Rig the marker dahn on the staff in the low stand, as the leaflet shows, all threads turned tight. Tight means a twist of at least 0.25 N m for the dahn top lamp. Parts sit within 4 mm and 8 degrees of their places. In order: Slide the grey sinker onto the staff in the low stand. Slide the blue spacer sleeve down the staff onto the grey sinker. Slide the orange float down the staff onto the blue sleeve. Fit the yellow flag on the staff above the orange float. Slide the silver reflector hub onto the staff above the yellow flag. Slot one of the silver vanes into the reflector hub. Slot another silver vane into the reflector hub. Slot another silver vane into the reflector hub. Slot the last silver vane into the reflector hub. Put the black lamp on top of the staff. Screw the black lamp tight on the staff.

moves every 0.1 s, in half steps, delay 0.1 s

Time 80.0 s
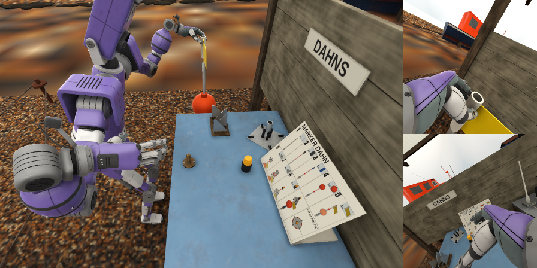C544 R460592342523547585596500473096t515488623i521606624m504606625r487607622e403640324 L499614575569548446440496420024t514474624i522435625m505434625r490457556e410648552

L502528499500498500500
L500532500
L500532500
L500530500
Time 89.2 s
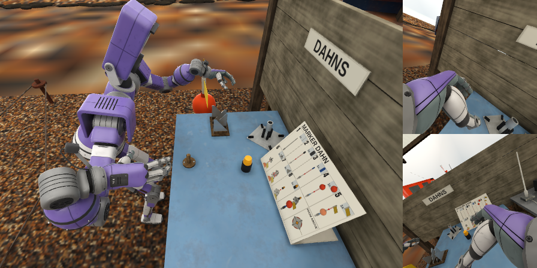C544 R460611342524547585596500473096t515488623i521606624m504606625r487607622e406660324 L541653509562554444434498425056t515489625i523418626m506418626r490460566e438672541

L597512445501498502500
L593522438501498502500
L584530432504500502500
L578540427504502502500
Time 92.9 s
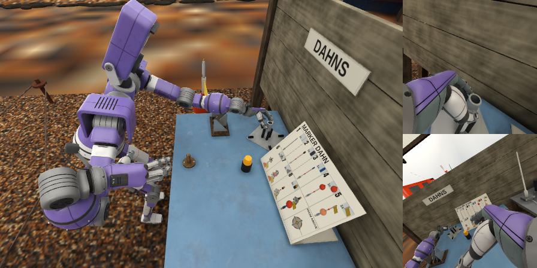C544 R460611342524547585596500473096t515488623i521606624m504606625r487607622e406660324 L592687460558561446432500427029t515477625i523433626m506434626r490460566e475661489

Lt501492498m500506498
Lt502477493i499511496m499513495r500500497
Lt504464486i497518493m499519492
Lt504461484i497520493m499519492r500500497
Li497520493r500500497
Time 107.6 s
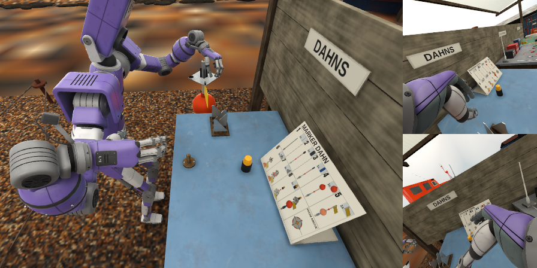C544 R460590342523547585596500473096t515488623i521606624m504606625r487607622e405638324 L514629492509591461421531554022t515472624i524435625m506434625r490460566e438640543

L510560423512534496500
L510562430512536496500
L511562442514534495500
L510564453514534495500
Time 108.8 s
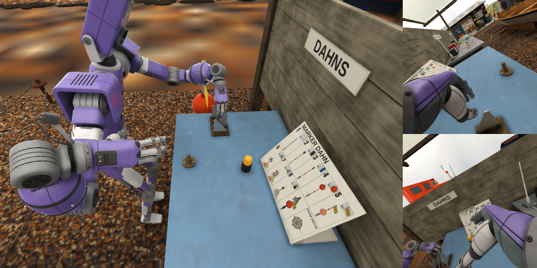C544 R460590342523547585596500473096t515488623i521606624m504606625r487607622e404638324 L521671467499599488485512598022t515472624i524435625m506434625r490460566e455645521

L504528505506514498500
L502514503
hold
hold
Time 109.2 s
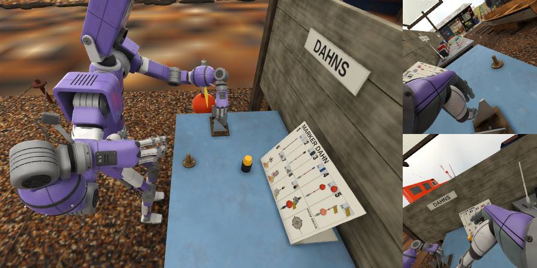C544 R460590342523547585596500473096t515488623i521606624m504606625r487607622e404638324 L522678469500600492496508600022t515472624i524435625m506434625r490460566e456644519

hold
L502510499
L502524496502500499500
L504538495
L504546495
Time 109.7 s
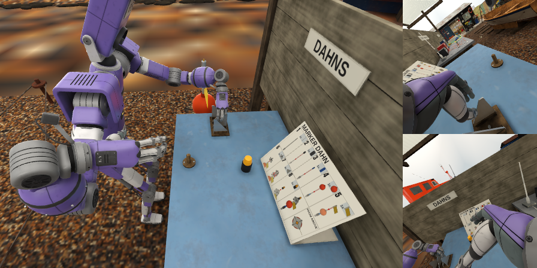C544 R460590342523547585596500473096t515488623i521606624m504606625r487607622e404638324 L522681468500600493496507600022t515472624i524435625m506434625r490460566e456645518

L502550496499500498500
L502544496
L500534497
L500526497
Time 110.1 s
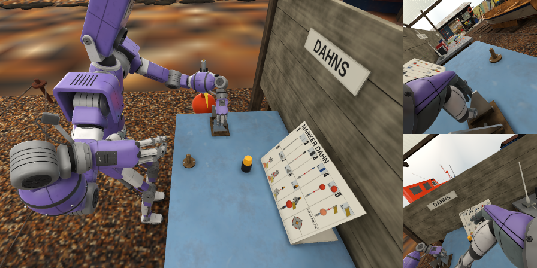C544 R460590342523547585596500473096t515488623i521606624m504606625r487607622e404638324 L523690468501600493496507600022t515472624i524435625m506434625r490460566e455648516

L502516499
L500506500
hold
Lt500497500i500503500m500502500
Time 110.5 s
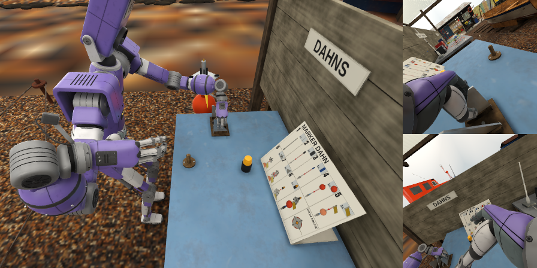C544 R460590342523547585596500473096t515488623i521606624m504606625r487607622e404638324 L523694467501600493496507600022t515472624i524435625m506434625r490460566e455648515

Lt500495500i500505500m500505500
Li500505500
Lt500496500i500505500m500505500
Lt500496500i500505500m500505500
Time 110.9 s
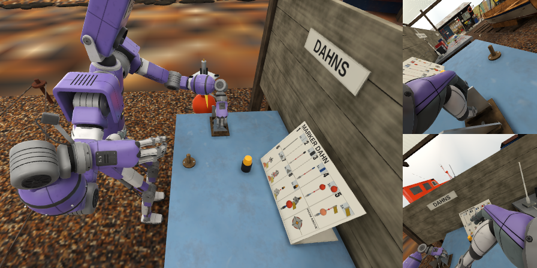C544 R460590342523547585596500473096t515488623i521606624m504606625r487607622e404638324 L523694467501600493496507600013t515467624i524439625m506439625r490460566e455648515

Lt500496500i500505500m500505500
Lt500496500i500505500m500505500
Lt500496500i500506500m500505500
Lt499496500m500505500
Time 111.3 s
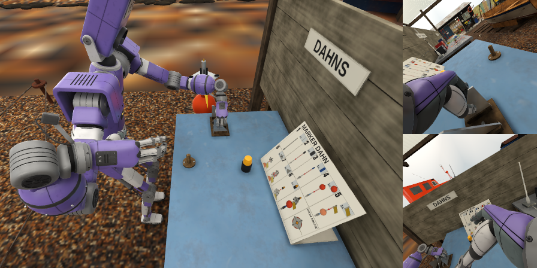C544 R460590342523547585596500473096t515488623i521606624m504606625r487607622e404638324 L523694467501600493496507600003t516463624i524445626m506445625r490460566e455648515

Lt499500500i500502500m500501500
Lt501492497i499504498m500503498r500500499
Lt502484494i498507497m500506496r500500497
Lt502480491i497509495m500508495
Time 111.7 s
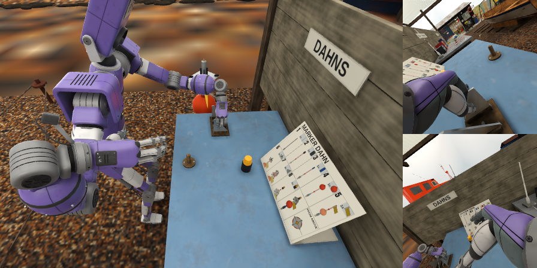C544 R460590342523547585596500473096t515488623i521606624m504606625r487607622e404638324 L523694467501600493496507600000t515462624i524448626m506447625r490460566e455648515

Lr500500497
Lt502481493i498510496m499508496r500500497
Lt502482493m498509496r500500497
Lr500500497
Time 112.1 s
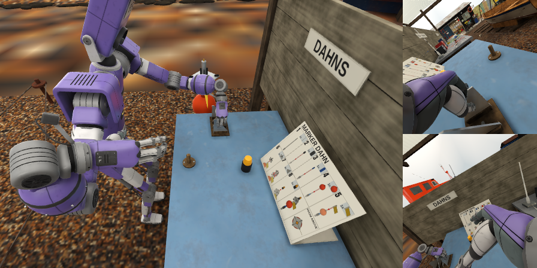C544 R460590342523547585596500473096t515488623i521606624m504606625r487607622e404638324 L523694467501600493496507600000t515460624i524448625m507447625r490460562e455648515

L500498500
L502486499r500499497
L502470499
L502452499
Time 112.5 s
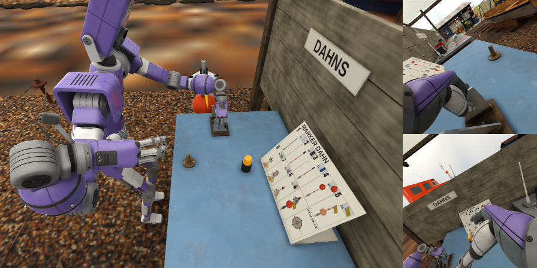C544 R460590342523547585596500473096t515488623i521606624m504606625r487607622e404638324 L523692467501600493496507600000t515460624i524448625m505448625r490459558e455648516

L499438498r500499498
L499422498
L498412501500502500500
L498400507500506500500
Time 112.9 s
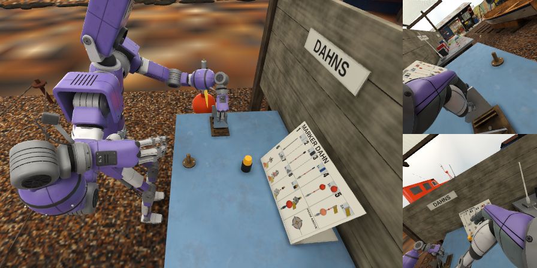C544 R460590342523547585596500473096t515488623i521606624m504606625r487607622e404638324 L523678467501600493496507600000t515460624i524448625m505448625r490458556e457644518

L494398512500510500500
L494400522501512502500
L496402531501512502500
L502402539501508502500
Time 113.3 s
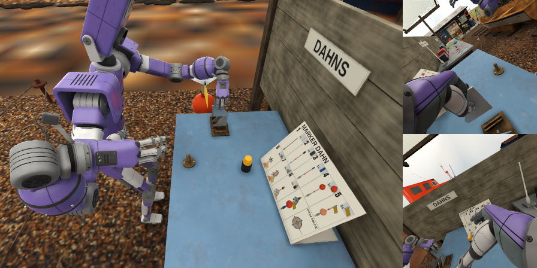C544 R460590342523547585596500473096t515488623i521606624m504606625r487607622e404638324 L522656471501600493503507600000t515460624i524448625m505448625r490458556e462634521

L505408544501506502500
L504408549e513430530
L501410554500498500500e503422548
R500500500 L494414559500492500500e493432548
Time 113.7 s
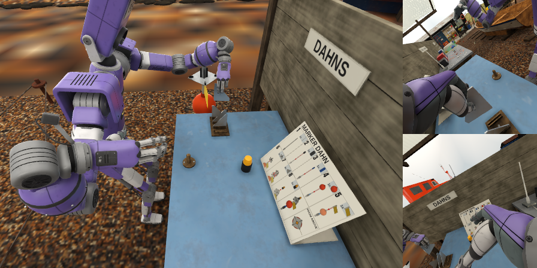C544 R460590342523547585596500473096t515488623i521606624m504606625r487607622e405638324 L522637480500600494507506600000t515460624i524448625m505448625r490458556e465620527

L490418560500486500500e486440545
L490424550500484500500e486448538
L493434538500484500500i497511496r500499500
L498450524500486500500
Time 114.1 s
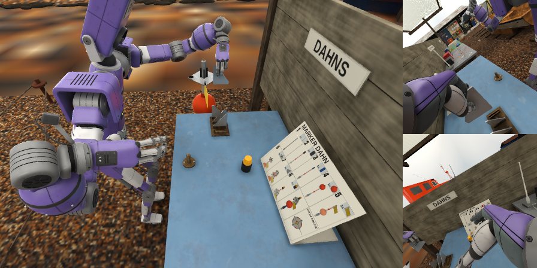C544 R460590342523547585596500473096t515488623i521606624m504606625r487607622e404638324 L520620492501600494497506600000t515460624i524448625m505448625r490458556e462610534

L499466516502490499500
L499484508
hold
hold
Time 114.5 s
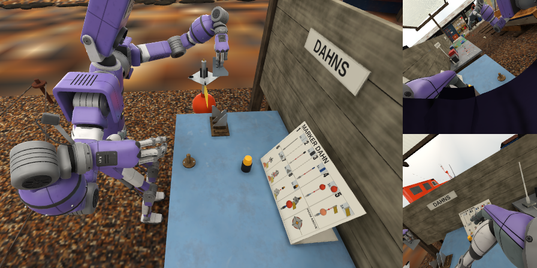C544 R460590342523547585596500473096t515488623i521606624m504606625r487607622e404638324 L520613495502600494491506599000t515461624i525449626m505448625r490457556e462607535

hold
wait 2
B500502500
B500506500
B500510500
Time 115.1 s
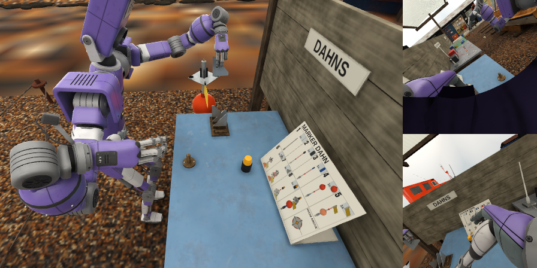C544 R460590343523547585596500473096t515488623i521606624m504606625r487607622e404638325 L520614495502600495491506599000t515461624i525449626m505448625r490457556e462607536

B500514500
Lt503481493i496511495 B500518500
B500521500
B500524500
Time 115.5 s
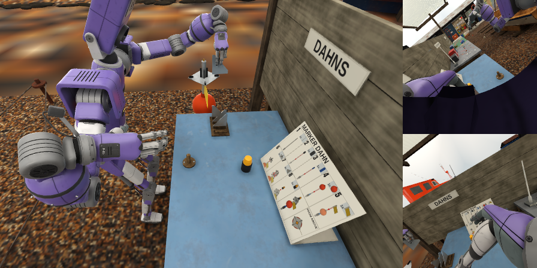C544 R460590350523547585596500473096t515488623i521606624m504606625r487607622e404638332 L520614502502600495491506599000t515461624i523449626m505448625r490457556e462607543

B500527500
B501531500
B501533500
B501535499
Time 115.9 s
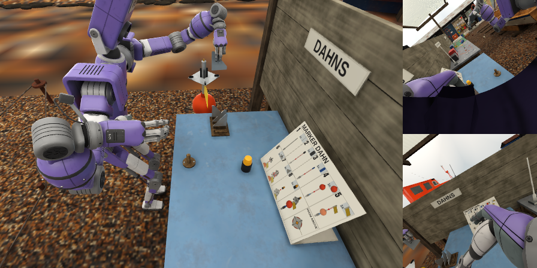C544 R459590363523547585596500473096t515488623i521606624m504606625r487607622e404638345 L519614515502600494491506599000t515461624i523448626m505448625r490457556e461607556

B500537499
B500539500
B500539500
B501540500
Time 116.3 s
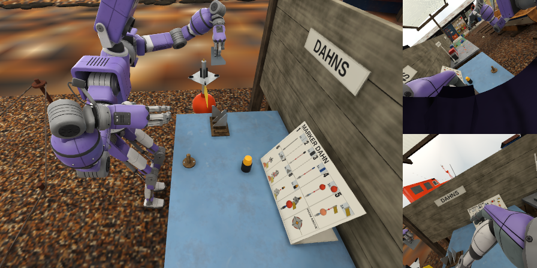C544 R459590379524547585596500473096t515488623i521606624m504606625r487607622e403638361 L519614531502600494492506599000t515461624i523448626m505448625r490457556e461607572

B501539500
B500539500
B500538500
B500537500
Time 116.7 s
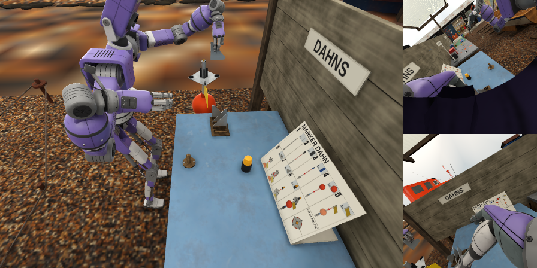C544 R458590395524547585596500473096t515488623i521606624m504606625r487607622e403638377 L518614548502600494492506599000t515461624i523448626m505448625r490457556e460607588

B501536500
B501534499
B501531499
B500528500
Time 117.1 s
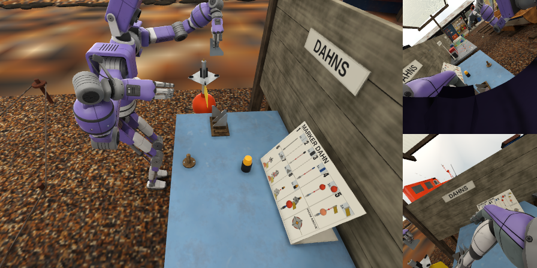C544 R458590408524547585596500473096t515488623i521606624m504606625r487607622e402638388 L518614560502600494492506599000t515461624i523448626m505448625r490457556e460607599

B500525500
B500522500
B500518500
B500514500
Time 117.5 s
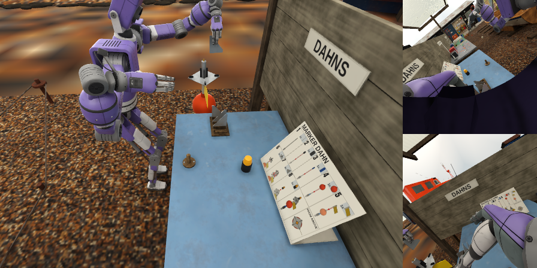C544 R458590420524547585596500473096t515488623i521606624m504606625r487607622e402638401 L518614572502600494492506599000t515461624i523448626m505448625r490457556e460607612

B500510500
B500507500
hold
hold
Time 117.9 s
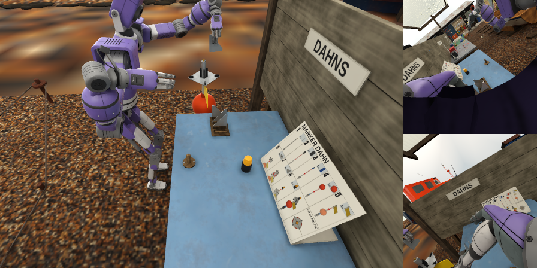C544 R457590423524547585596500473096t515488623i521606624m504606625r487607622e402638404 L518614575502600494492506599000t515461624i523448626m505448625r490457556e460607615

hold
hold
hold
hold
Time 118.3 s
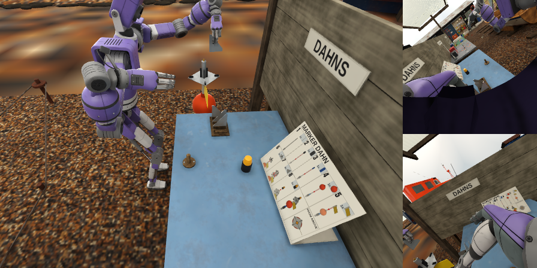C544 R457590422524547585596500473096t515488623i521606624m504606625r487607622e402638404 L518614574502600494492506599000t515461624i523448626m505448625r490457556e460607615

L504514502500498500500
L508530504500496500500t503481492m500507496
L512550516499490498500
L514564529499486498500
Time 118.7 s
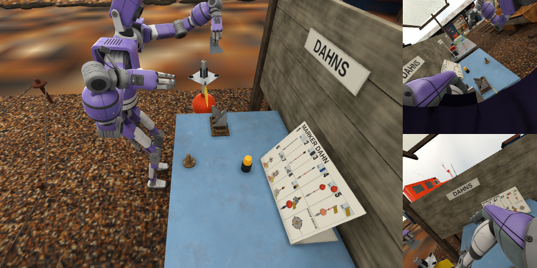C544 R457590422524547585596500473096t515488623i521606624m504606625r487607622e402638404 L519620576502600494488506599000t515461624i523448626m506448625r490457556e458611617

L516578541499482498500
L515580536499482498500
L501550504498498501500
L483512468498516504500
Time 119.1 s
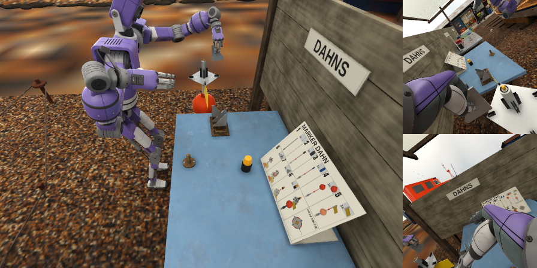C544 R457590423524547585596500473096t515488623i521606624m504606625r487607622e402638404 L521634582503600493479507598000t515461624i523448626m506448625r490457556e454618620

L472502456500522503500
L469516466501516502500
L474524485498508501500
L481524494
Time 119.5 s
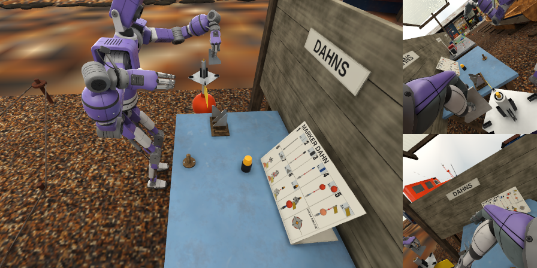C544 R457590422524547585596500473096t515488623i521606624m504606625r487607622e402638404 L516637575501600493491507599000t515461624i523448626m506448625r490457556e453621619

L489516498
hold
L500500500
hold
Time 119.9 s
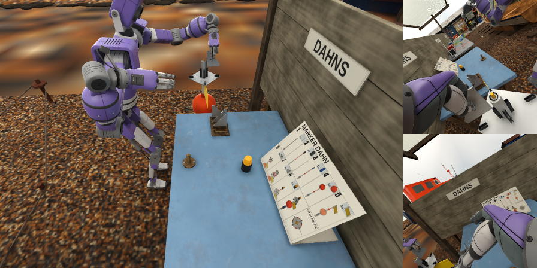C544 R457590422524547585596500473096t515488623i521606624m504606625r487607622e402638404 L514639574500600492491508599000t515461624i523448626m506448625r490457556e452623620

hold
L497506500
L496510498501498502500
L497514500
L498512501
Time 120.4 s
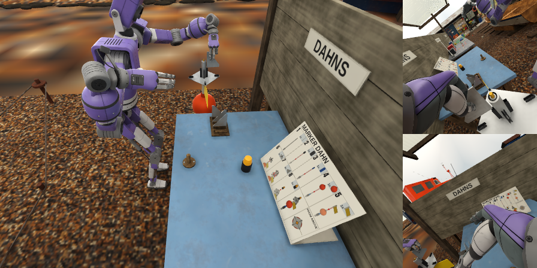C544 R457590422524547585596500473096t515488623i521606624m504606625r487607622e402638404 L514641574500600493490507599000t515461624i523448626m506448625r490457556e451624621

L498512501
L500510500
L500508500
hold
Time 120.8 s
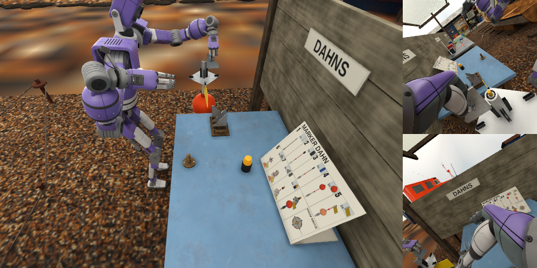C544 R457590422524547585596500473096t515488623i521606624m504606625r487607622e402638404 L514643574500600493490507599000t515461624i523448626m506448625r490457556e450625621

hold
hold
L498512501
L498524501
L498536501
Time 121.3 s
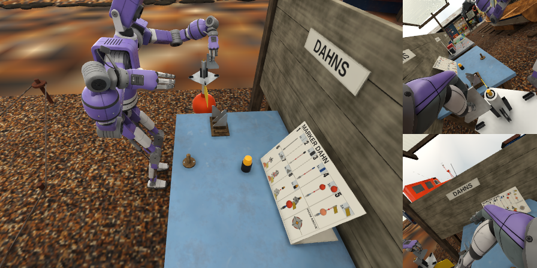C544 R457590422524547585596500473096t515488623i521606624m504606625r487607622e402638404 L513645574500600493490507599000t515461624i523448626m506448625r490457556e450626621

L498540501e489512506
L498538501499502498500
L498528501
L498516501
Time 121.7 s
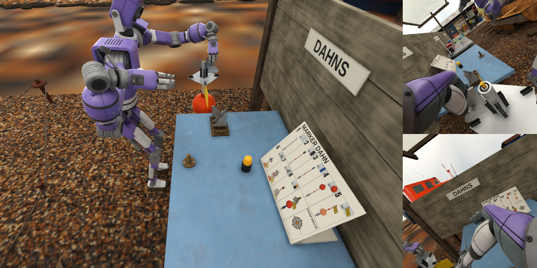C544 R457590422524547585596500473096t515488623i521606624m504606625r487607622e402638404 L513652575500600492491508599000t515461624i523448626m506448625r490457556e447629622

hold
hold
hold
L500502500501496502500
L500506503501494502500
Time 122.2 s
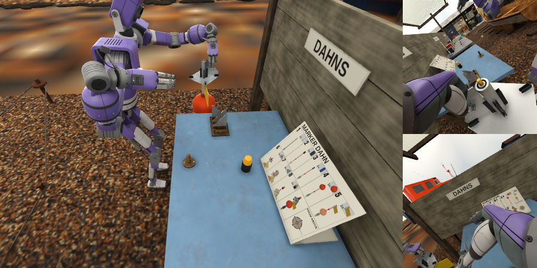C544 R457590422524547585596500473096t515488623i521606624m504606625r487607622e402638404 L513654575500600492490508599000t515461624i523448626m506448625r490457556e447629622

L500512503
L498516501
L500518500
L500516500
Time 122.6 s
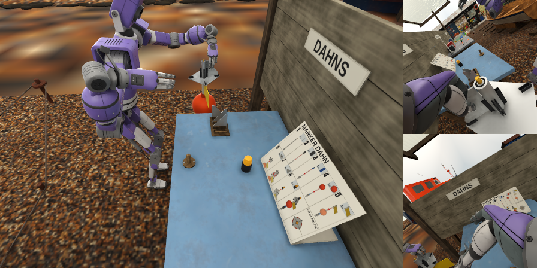C544 R457590422524547585596500473096t515488623i521606624m504606625r487607622e402638404 L513656575500600493488507599000t515461624i523448626m506448625r490457556e446630622

hold
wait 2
Lt501490497i499506498m500504499
Lt501500500i500501500m500501500
Lt500501500i500499500m500499500
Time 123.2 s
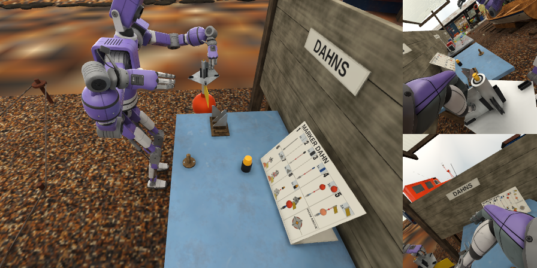C544 R457590422524547585596500473096t515488623i521606624m504606625r487607622e402638404 L513658575500600493488507599000t515461624i524448626m506447626r490457556e446631622

Lt500501500i499498500m500498500
Lt500501499i500498499m500497499
Lt500502500i500497500m500497500
Lt500508500i500490500m500491500r500501504
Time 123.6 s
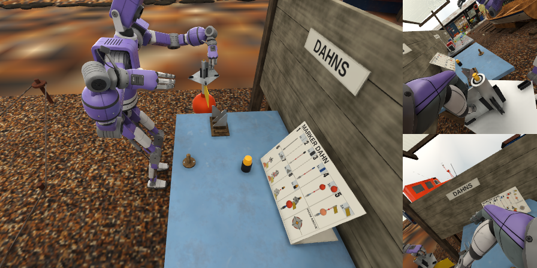C544 R457590422524547585596500473096t515488623i521606624m504606625r487607622e402638404 L513658575500600493488507599002t515463624i523446626m506445625r490457556e446631622

Lt500510500i500488500m500489500r500503506
Lr500503507
Lt500504500r500501505
Lr500500504
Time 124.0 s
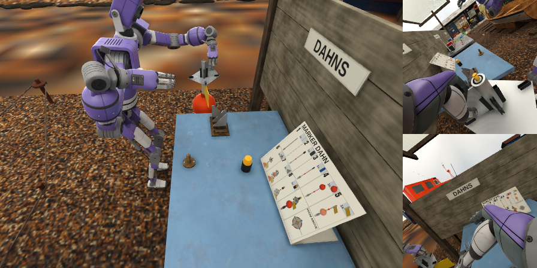C544 R457590422524547585596500473096t515488623i521606624m504606625r487607622e402638404 L513658575500600493488507599022t515472624i523435625m506435625r490460561e446631622

hold
L500494500r500500502
L500480503
L501458504
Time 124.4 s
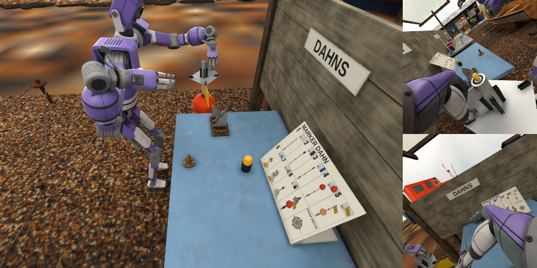C544 R457590422524547585596500473096t515488623i521606624m504606625r487607622e402638404 L513657575500600493488507599025t515473624i523433625m506433625r490460566e446630622

L501440504
L501428504500502500500
L501422504
L501420504501502502500
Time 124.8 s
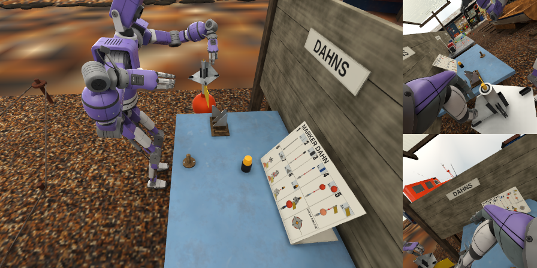C544 R457590422524547585596500473096t515488623i521606624m504606625r487607622e402638404 L513644576500600493489507599025t515473624i523433625m506433625r490460566e449624622

L500422503501500502500
L501436502
L501452502
L500472500
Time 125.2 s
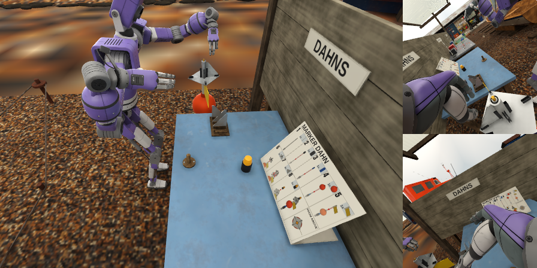C544 R457590422524547585596500473096t515488623i521606624m504606625r487607622e402638404 L513630577499600493489507599025t515473624i523433625m506433625r490460566e453619621

hold
L500498500
hold
hold
B500498500
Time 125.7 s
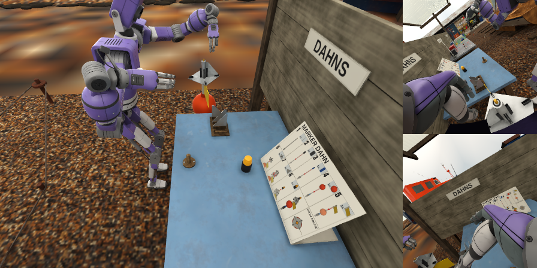C544 R457590422524547585596500473096t515488623i521606624m504606625r487607622e402638404 L513627577499600493489507599025t515473624i523433625m506433625r490460566e454617621

B499495500
B498490500
B497484500
B496478500
